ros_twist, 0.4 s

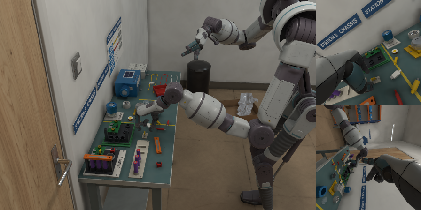R 549 -74 1103, 80 26 -55, -10 95 29, 0, tips 75 104 111, 24 71 157, 8 55 93. L 717 296 856, 10 0 -100, -99 -13 -10, 20, tips 21 -29 153, 23 -84 155, 9 -54 93. Base. Camera 504 1614 1807, 10 -85 -52, -99 -11 -1

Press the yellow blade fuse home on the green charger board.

right_twist: {linear: {x: 0.000, y: 0.000, z: 0.000}, angular: {x: 0.00, y: 0.00, z: 0.00}}
right_gripper: {position: 0.000}
right_thumb: {thumb_x: 0.000, thumb_y: -0.003, thumb_z: -0.004}
right_index: {index_x: -0.003, index_y: 0.000, index_z: -0.002}
right_middle: {middle_x: 0.000, middle_y: 0.000, middle_z: 0.000}
left_twist: {linear: {x: -0.003, y: 0.000, z: 0.005}, angular: {x: 0.00, y: 0.00, z: 0.00}}
left_gripper: {position: 0.003}
left_thumb: {thumb_x: 0.001, thumb_y: -0.015, thumb_z: -0.002}
left_index: {index_x: 0.004, index_y: 0.016, index_z: -0.003}
left_middle: {middle_x: 0.000, middle_y: 0.000, middle_z: 0.000}
cmd_vel: {linear: {x: 0.000, y: 0.000}, angular: {z: 0.000}}
